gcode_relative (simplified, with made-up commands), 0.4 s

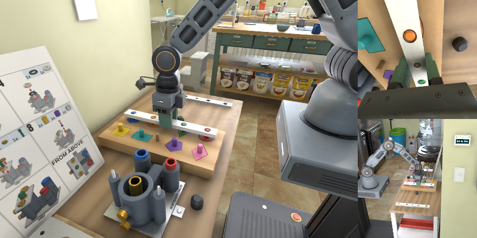R 502 131 64, 0 0 -100, 0 -100 0, 30. Base. Camera 302 573 380, 30 -79 -54, -93 -36 2

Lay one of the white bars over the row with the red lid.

G91 G1 X-0.2 Y0.1 Z-9.5 A0.0 B0.0 C0.0 S0.0
